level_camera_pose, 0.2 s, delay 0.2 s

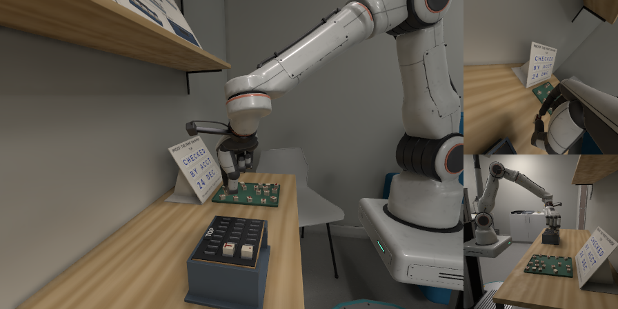R -16 249 604, -1 100 7, -18 -7 98, 4, tips 25 48 155, 25 83 157, 9 64 89, -15 61 79, -31 59 72. Base. Camera 379, -1 24 97, 100 3 0
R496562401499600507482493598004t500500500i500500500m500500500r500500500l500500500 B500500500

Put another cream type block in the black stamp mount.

R494562383495600503423494563000t501508497i501492496r500500499l501500500
